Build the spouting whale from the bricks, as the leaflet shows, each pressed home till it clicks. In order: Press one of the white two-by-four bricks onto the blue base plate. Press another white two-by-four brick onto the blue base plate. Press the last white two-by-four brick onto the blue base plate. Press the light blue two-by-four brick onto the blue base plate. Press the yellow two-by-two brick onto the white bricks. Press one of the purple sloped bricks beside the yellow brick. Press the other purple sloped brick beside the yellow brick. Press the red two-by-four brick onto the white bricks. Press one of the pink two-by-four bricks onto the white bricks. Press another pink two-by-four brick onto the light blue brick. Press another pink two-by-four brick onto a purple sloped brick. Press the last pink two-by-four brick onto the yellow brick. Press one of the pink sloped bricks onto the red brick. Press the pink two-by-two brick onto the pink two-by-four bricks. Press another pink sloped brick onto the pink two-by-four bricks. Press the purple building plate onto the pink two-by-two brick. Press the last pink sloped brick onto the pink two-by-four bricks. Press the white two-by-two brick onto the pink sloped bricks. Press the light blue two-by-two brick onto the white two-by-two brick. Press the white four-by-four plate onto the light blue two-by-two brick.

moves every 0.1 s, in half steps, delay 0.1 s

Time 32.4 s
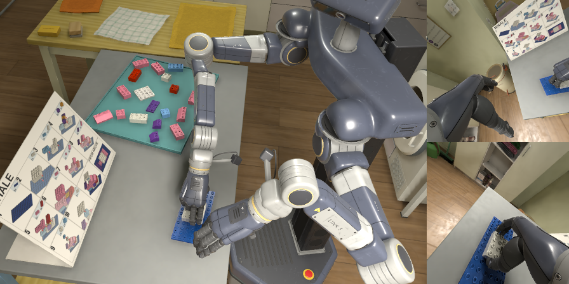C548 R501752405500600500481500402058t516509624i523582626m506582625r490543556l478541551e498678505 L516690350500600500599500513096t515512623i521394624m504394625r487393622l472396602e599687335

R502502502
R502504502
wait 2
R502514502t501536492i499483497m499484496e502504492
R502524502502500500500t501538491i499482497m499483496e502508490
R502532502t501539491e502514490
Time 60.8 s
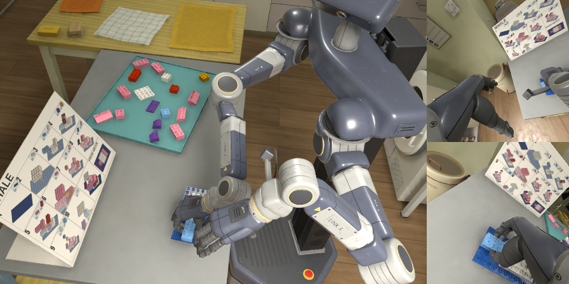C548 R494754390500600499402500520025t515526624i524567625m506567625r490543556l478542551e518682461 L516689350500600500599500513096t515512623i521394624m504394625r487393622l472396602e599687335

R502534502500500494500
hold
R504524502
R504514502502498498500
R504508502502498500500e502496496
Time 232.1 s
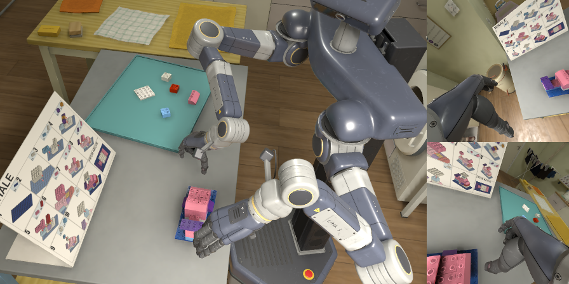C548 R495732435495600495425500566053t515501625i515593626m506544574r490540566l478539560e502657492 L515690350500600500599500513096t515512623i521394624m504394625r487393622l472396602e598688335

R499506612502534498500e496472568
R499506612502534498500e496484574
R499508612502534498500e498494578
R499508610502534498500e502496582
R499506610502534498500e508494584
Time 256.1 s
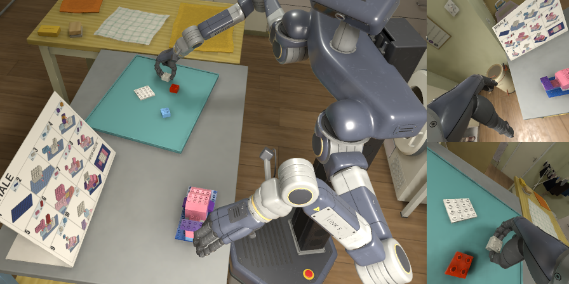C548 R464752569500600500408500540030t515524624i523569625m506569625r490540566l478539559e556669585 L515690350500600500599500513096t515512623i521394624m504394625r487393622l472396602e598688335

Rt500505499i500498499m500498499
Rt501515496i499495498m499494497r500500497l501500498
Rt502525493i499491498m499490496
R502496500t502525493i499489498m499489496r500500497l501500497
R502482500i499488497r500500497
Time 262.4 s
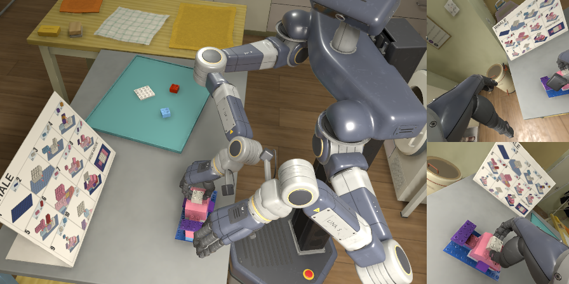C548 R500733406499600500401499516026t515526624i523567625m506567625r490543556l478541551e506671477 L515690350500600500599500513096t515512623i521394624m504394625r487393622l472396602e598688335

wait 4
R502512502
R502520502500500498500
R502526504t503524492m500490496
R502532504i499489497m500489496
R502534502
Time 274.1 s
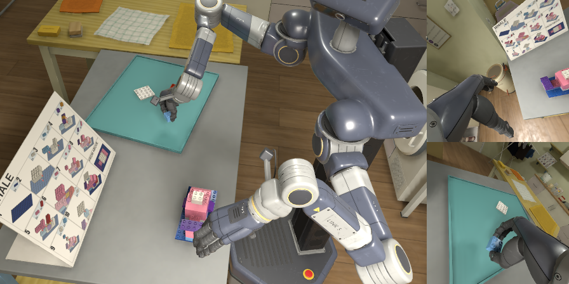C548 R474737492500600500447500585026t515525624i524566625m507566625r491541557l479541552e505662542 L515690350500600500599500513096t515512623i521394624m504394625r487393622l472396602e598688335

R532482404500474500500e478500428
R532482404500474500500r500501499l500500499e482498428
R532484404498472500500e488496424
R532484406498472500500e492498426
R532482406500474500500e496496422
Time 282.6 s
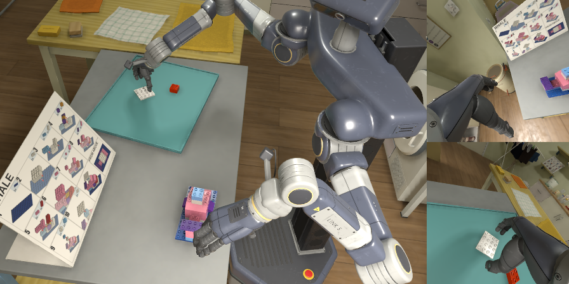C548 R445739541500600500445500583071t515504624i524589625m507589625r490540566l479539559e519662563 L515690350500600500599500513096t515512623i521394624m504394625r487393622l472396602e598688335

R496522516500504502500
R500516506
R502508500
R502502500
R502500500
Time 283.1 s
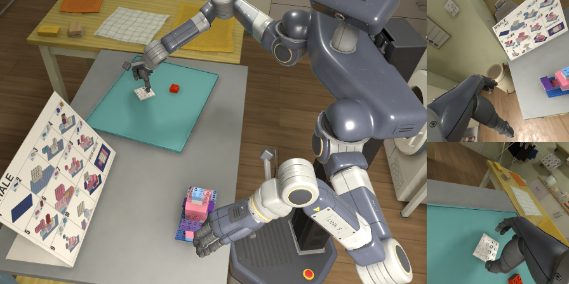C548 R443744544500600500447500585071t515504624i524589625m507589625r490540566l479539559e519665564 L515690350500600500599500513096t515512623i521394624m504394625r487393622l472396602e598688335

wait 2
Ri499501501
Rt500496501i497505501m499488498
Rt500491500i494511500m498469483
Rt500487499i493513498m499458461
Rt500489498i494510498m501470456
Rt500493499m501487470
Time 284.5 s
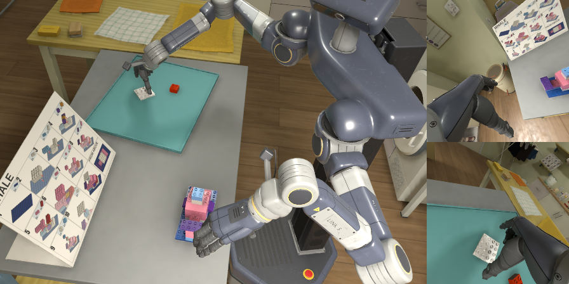C548 R443744544500600500447500585068t515491624i515604624m506543575r490540566l479539559e519666564 L515690350500600500599500513096t515512623i521394624m504394625r487393622l472396602e598688335

R502514502t500501500i500497500m500500499
R502516502t500510501i500490501m500500497r500500498l500500499
R502518500t500502499i500497499m500501500r500500501l500500501
R504520500t500501499m500500501r500500501
R504518502t500499499e496504496
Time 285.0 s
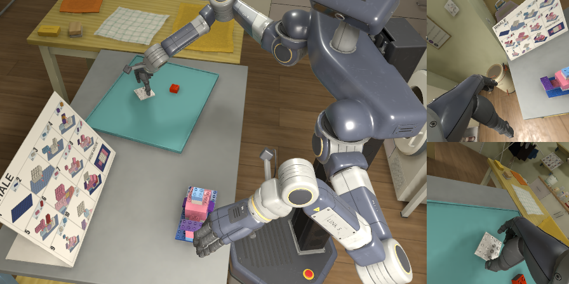C548 R443748544500600500447500585046t515505625i515587626m506544573r490540565l479539559e518668564 L515690350500600500599500513096t515512623i521394624m504394625r487393622l472396602e598688335

R502514502t500506500i500493500m500500499r500500499l500500499
R502510500t500501499i500501500m501500500r500500499l500499500
Ri500502500m501500500r499500500
Rm500500501r500500501
R502500500
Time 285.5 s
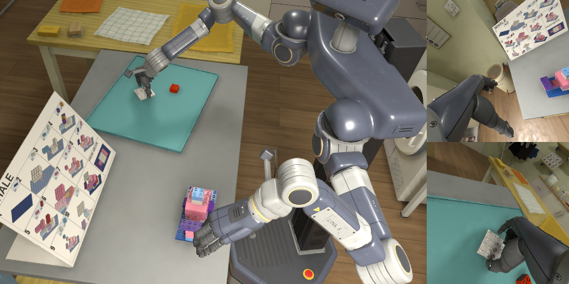C548 R443752544500600500447500585046t515505624i515589625m507544574r490540566l479539560e518669563 L515690350500600500599500513096t515512623i521394624m504394625r487393622l472396602e598688335

hold
hold
Rl500501500
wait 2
R502502502498500498500
R502508502
R502516502
R502518500
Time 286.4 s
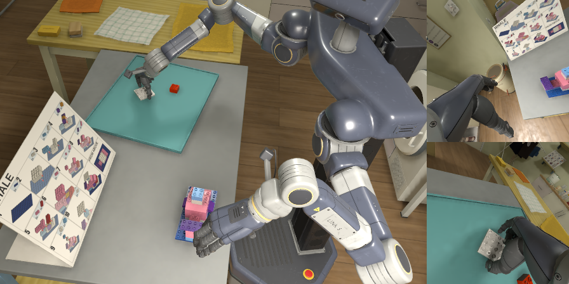C548 R444753544501600499447501585048t515504623i515590625m506544575r490540566l478539560e518670563 L515690350500600500599500513096t515512623i521394624m504394625r487393622l472396602e598688335

R502516500
hold
R502516502
Rt500500501
hold
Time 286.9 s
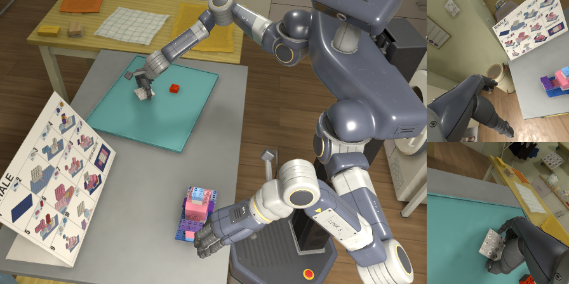C548 R443754544500600500447500585048t515504623i514589625m506544575r490540566l478539560e517672563 L516690350500600500599500513096t515512623i521394624m504394625r487393622l472396602e598688335

hold
Rt501502499i501498496
Rt500505492i500496492
R504514500i500495493
R502510502502500500500t501505493i500496492
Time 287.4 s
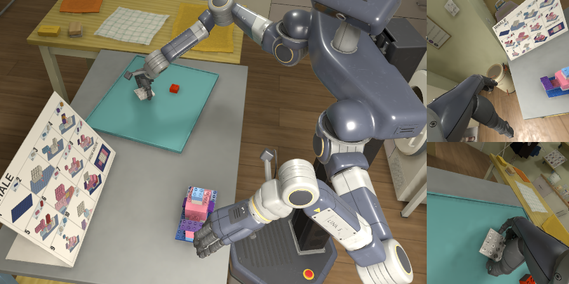C548 R444755544501600499447502585044t514506620i515585619m506544575r490540566l478539560e517672563 L516690350500600500599500513096t515512623i521394624m504394625r487393622l472396602e598688335

R502504502t501507491i501496492
Rt501507496i501498500r500500499
Rt500506501i500496504m500500498r500500498l501500498
R502496502t499504502i500495501m500500497r500500497
R502496502t500505498i500494497m500500497l500500498
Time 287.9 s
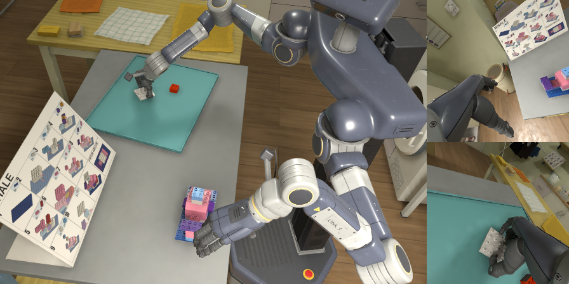C548 R443755544500600500447500585035t515513614i515581615m506544573r490540565l479539559e517672563 L516689350500600500599500513096t515512623i521394624m504394625r487393622l472396602e598688335

R502492502t500506496m500500497r500501498l500500498
R502482502i501494497r500501498
R502470500t500508498i501493498m500500498l500500498
R504460496500498500500i501491498m500500498r500500498l500501498e502474500
R512454476500494500500
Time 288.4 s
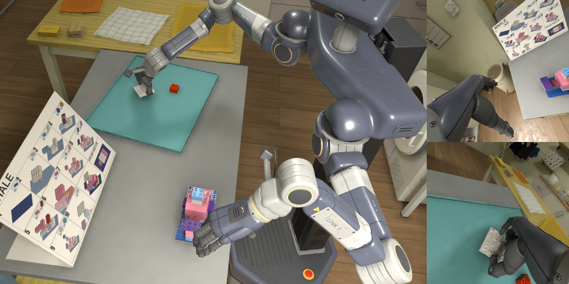C548 R444750544501600500447501585035t515513611i515582613m506544569r490541562l479540556e518670564 L515690350500600500599500513096t515512623i521394624m504394625r487393622l472396602e598688335

R522454452500490500500t500509499i501490498m500500498r500501498
R532464426500486500500t500510498i501489497l500500499e494476490
R540474408500484500500t501511498i502488497e486478480
R542478400500482500500e482484476
R544480400500482500500t501513498i502487497m500500499r499500499l500500499e478490470
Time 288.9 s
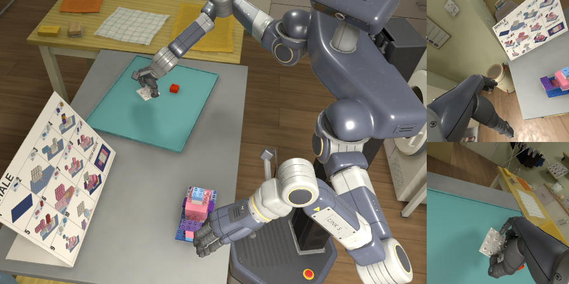C548 R451741526500600500437500577035t515512611i515581613m506544567r490542560l478540554e517662561 L515690350500600500599500513096t515512623i521394624m504394625r487393622l472396602e598688335

R542482402500484500500e474490464
R542482404498484498500t500515497i501485496m500501498r500501498l500501499e472492458
R544482402498482498500e472494456
R544482402500482500500t500516497i502484496m500501498l501501499e470496450
R542480402500484500500t501517496i503483495r500500499l501500499e470494444
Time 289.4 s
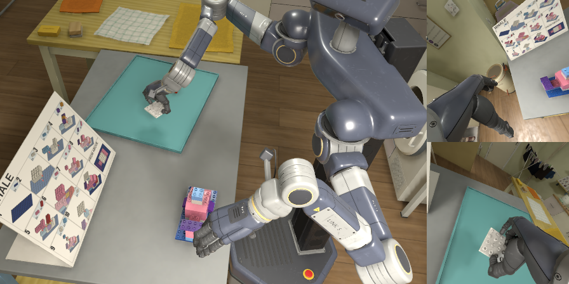C548 R463736498501600500425501566036t515512612i515581612m506545565r490543558l478541553e510660551 L515690350500600500599500513096t515512623i521394624m504394625r487393622l472396602e598688335

R542480402500484500500e470496436
R544482402500482500500t501518496i503482495m500500499r499500498l500500499e472500432
R544482402498482500500e476500430
R542482404498482500500e480500426
R542482404500484500500e482502422
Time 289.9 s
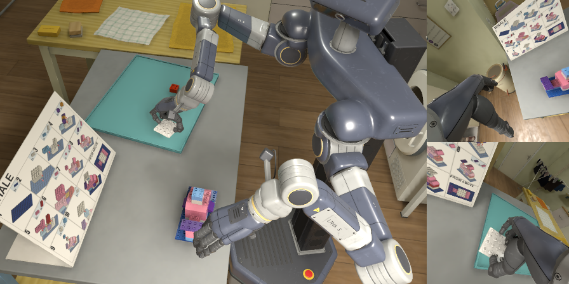C548 R474730470500600500415500552036t516513611i516581613m506545564r490542556l478541551e502659533 L515690350500600500599500513096t515512623i521394624m504394625r487393622l472396602e598688335

R544482404500484498500e488498414
R544480402498482498500e494498416
R542480402498482500500e498500418
R542480404500484500500e504500412
R544482404500484500500e510500412
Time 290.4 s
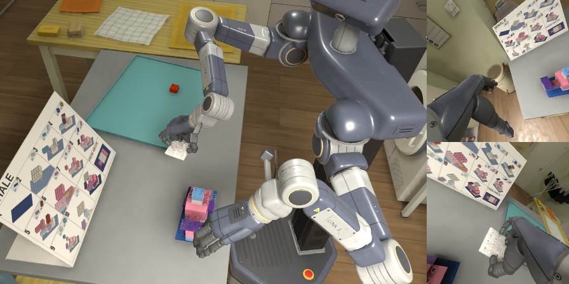C548 R485725442501600500407501538036t516513611i516581613m506545563r489542556l478541551e499658510 L515690350500600500599500513096t515512623i521394624m504394625r487393622l472396602e598688335

R544480404498482502500e516500414
R542480404498482500500e520502418
R540482408498484500500e524504422
R536488420498486500500e526504430
R530496436498488500500
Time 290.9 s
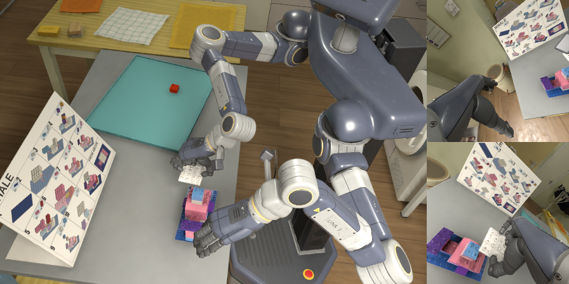C548 R496721415501600500403501522036t516513611i516581613m506545563r489542556l478541551e504658486 L515690350500600500599500513096t515512623i521394624m504394625r487393622l472396602e598688335

R520506460498492500500
R512514482500494502500
R504514494
R502508500498500500500
R502504502
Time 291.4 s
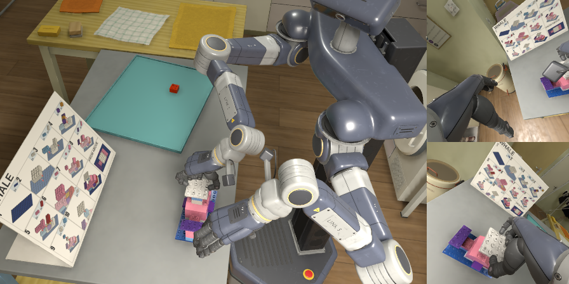C548 R500723406500600500401500517036t516513611i516581613m506545563r489542556l478541551e507661477 L515690350500600500599500513096t515512623i521394624m504394625r487393622l472396602e598688335

hold
hold
hold
hold
hold
R502498504
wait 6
R502506504
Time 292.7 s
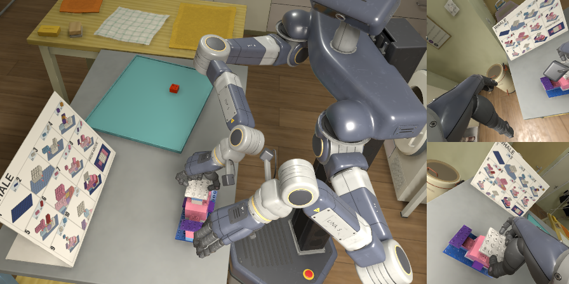C548 R500723406501600499401501517036t516513611i516581613m506545563r489542556l478541551e507661477 L515690350500600500599500513096t515512623i521394624m504394625r487393622l472396602e598688335

R502512504
R502512504
R502510502
R502508502
R502506502
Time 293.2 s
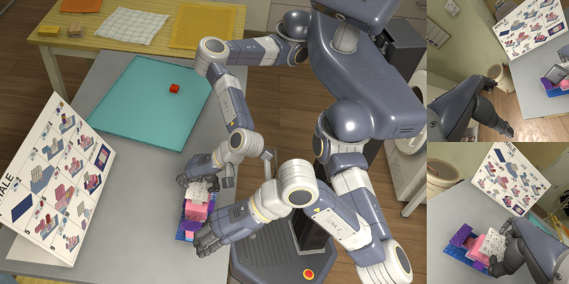C548 R500726406501600499401501517036t516513611i516581613m506545563r489542556l478541551e507663477 L515690350500600500599500513096t515512623i521394624m504394625r487393622l472396602e598688335

hold
hold
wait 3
R502512502
R502522502e502508494
R502524502e502508494
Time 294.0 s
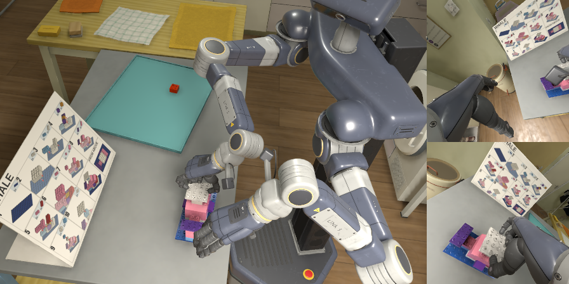C548 R500728406500600499401501517036t516513611i516581613m506545563r489542556l478541551e507664477 L516690350500600500599500513096t515512623i521394624m504394625r487393622l472396602e598688335

R502530502e500510498
R502532504e500514496
R500530504e500516496
R500522504
R500512504
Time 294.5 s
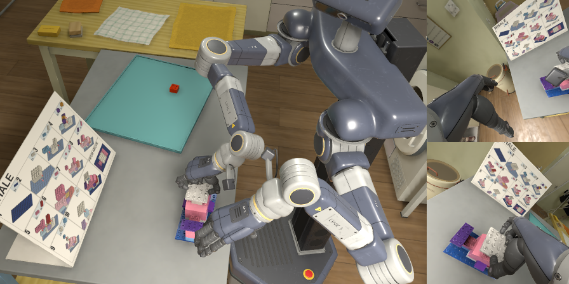C548 R500728406499600499401500517036t515512610i516582611m506545563r489542556l478541551e507663477 L516690350500600500599500513096t515512623i521394624m504394625r487393622l472396602e598688335

R502506504
R502504504500500500500
R502504502
hold
R502504502
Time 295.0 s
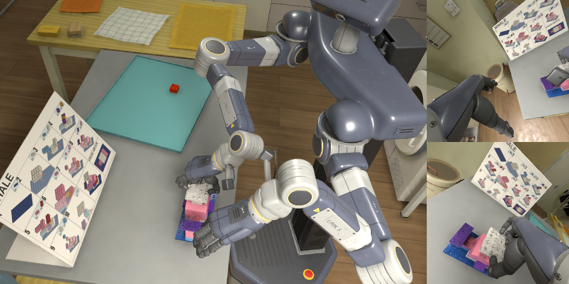C548 R500728406500600499401500517036t516512611i516581612m506545563r489542556l478541551e507663477 L515690350500600500599500513096t515512623i521394624m504394625r487393622l472396602e598688335

hold
Rt500514498i501486497m500500499
R502502502t500505499i500495499m500500499
R502498502t500499501i500501501m500500501
R502494504t500498504i500502504m500500501
R502488504t500496506i500504506
R502486502t500495507i500505507
R502484502t500493509i500506510m500499504r500500503l500499502
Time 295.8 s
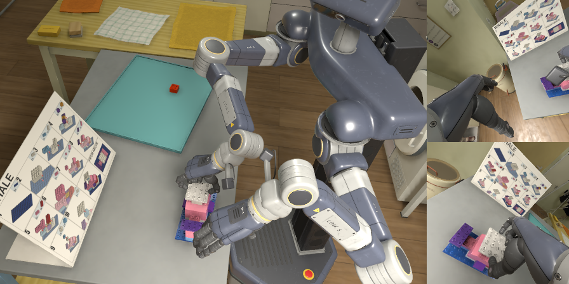C548 R500727407500600499401500517040t515509615i516584616m506545564r489542556l478541551e507663477 L515690350500600500599500513096t515512623i521394624m504394625r487393622l472396602e598688335

R502474502t500493507i500504507m500500506r500499504l501498505
R502462504i500505504m500500506r500498507l500499504
R502440514m500500506r500500504e500466514
R504424530m500499505r500501503l500500502e498454526
R508436556t500499500r500500502e490460546
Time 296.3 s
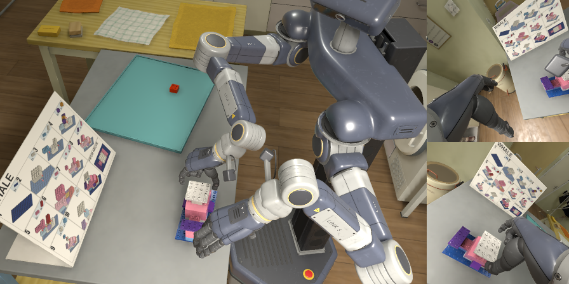C548 R500718407500600499401500517053t515501624i515593625m506544571r490541562l478540556e507658479 L515690350500600500599500513096t515512623i521394624m504394625r487393622l472396602e598688335

R508460574r500500502l501500502e484472560
R506478564l501500502e486482552
R504488546r500499501e492490534
R504494526
R504498512r500499501l500499501
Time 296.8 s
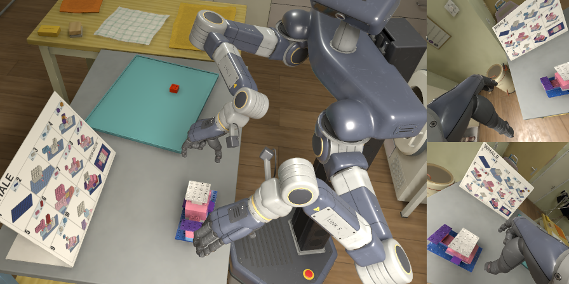C548 R501707423500600499401500517053t515500624i515593626m506544574r490541565l479540559e504650493 L515689350500600500599500513096t515512623i521394624m504394625r487393622l472396602e598688335

hold
hold
hold
hold
hold
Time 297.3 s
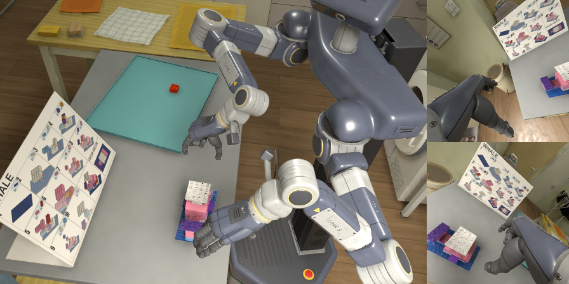C548 R502707424500600499401500517053t515500624i515593626m506544574r490540566l478539560e504650494 L515690350500600500599500513096t515512623i521394624m504394625r487393622l472396602e598688335

hold
hold
hold
hold
hold
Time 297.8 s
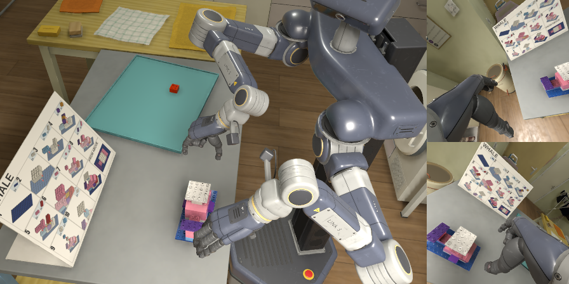C548 R502707424500600499401500517053t515500624i515593626m506544574r490540566l478539560e504650494 L515690350500600500599500513096t515512623i521394624m504394625r487393622l472396602e598688335

done
